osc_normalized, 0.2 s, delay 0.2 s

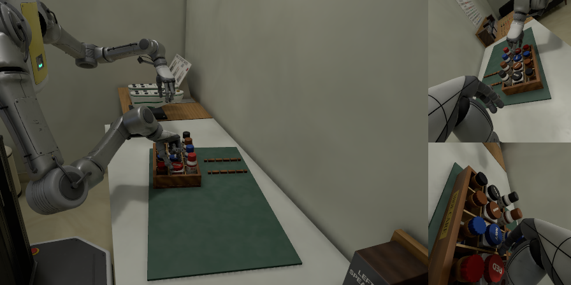R 530 -118 92, 31 -28 -91, 67 74 0, 32, tips 13 17 134, 16 83 135, 7 48 69, -11 46 61. L 573 310 211, 0 0 -100, -34 94 0, 60, tips 12 -13 134, 26 -89 136, 7 -89 135, -11 -44 71. Base. Camera 310 -1050 636, 33 84 -43, 94 -34 7

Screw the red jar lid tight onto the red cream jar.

[0.040, -0.158, 0.186, 0.049, 0.060, 0.078, 0.39, -0.003, 0.008, 0.000, 0.000, 0.000, 0.000, 0.000, 0.000, 0.010, 0.000, -0.006, 0.015, 0.000, 0.000, 0.000, 0.000, 0.000, 0.000, -0.15, 0.000, 0.000, 0.000, 0.000, 0.000, 0.000, 0.000, 0.000, 0.000, 0.000, 0.000, 0.000, 0.000, 0.000, 0.000]
